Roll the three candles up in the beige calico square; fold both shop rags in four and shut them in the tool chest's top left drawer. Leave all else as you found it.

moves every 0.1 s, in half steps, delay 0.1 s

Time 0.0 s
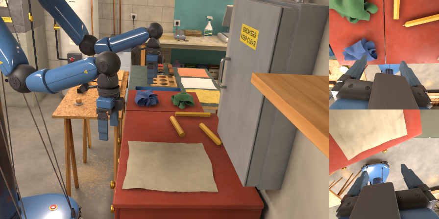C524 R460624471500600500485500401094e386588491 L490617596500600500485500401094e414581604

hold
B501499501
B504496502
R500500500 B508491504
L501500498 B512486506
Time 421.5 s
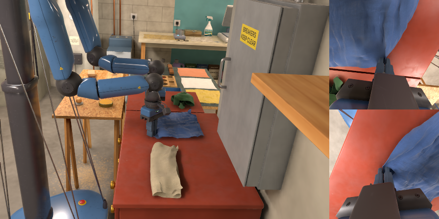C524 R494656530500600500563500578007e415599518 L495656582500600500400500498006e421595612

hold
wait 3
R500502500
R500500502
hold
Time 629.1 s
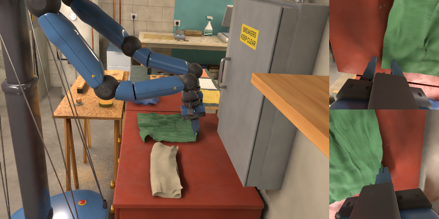C524 R542653533524597502597476505002e449602522 L539656580502600500400502495042e464578602

L500508500500500500495
hold
hold
hold
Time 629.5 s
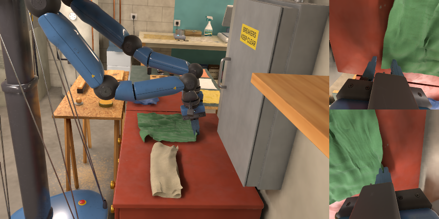C524 R542653533524597502597476505002e449602522 L539656580501600501400501495043e465577602

L500510500
hold
L500508500500500498495
hold
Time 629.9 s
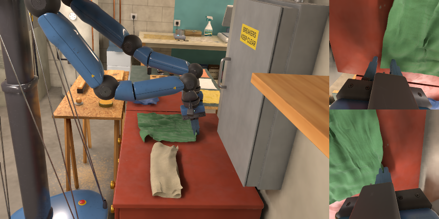C524 R542653533524597502597475505002e449602522 L539656580501600501400502495033e464578602

L500510502500500500496
hold
L500510502500500498495
hold
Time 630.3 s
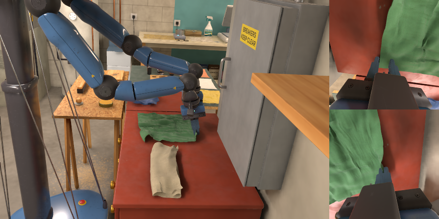C524 R542653533524597502597475505002e449602522 L539657580501600501400501495025e465577601

L500508502500500500496
hold
L502508502500500498497
hold
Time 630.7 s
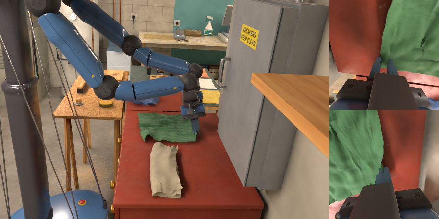C524 R542653533524597502597476505002e449602522 L539656580501600501400501495019e465577602

L498510500500500500497
hold
L500508502500500500496
hold
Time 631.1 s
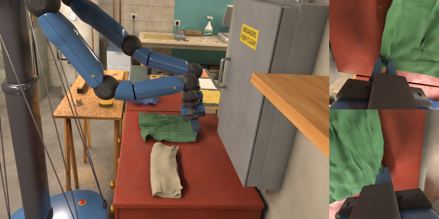C524 R542653533524597502597475505002e449602522 L539656580502600501400502495013e464578602

L500510502500500500496
hold
L500508500500500500497
hold
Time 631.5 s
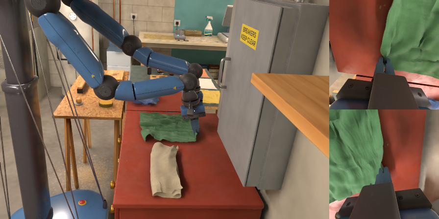C524 R542653533524597502597475505002e449602522 L539657580501600501400501495004e464578602

hold
L500510502
hold
hold
hold
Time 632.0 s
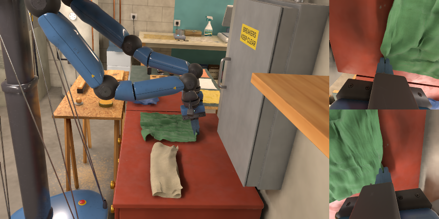C524 R542653533524597502597475505002e449602522 L539657580501600501400501495003e465577601

L500508500
hold
L500510502
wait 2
L500508502
hold
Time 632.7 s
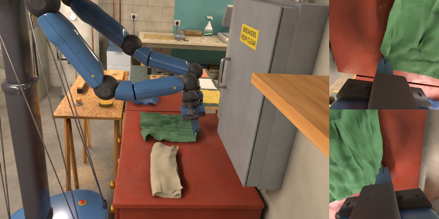C524 R542653533524597502597475505002e449602522 L539657580501600501400501495003e465577601

L500510500
hold
hold
hold
hold
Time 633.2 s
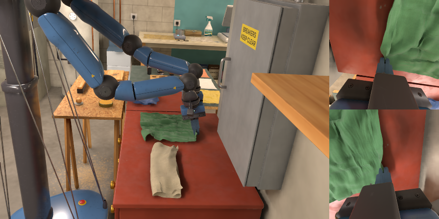C524 R542653533524597502597475505002e449602522 L539657580501600501400502495003e465577601

L498508502
hold
L500510502
hold
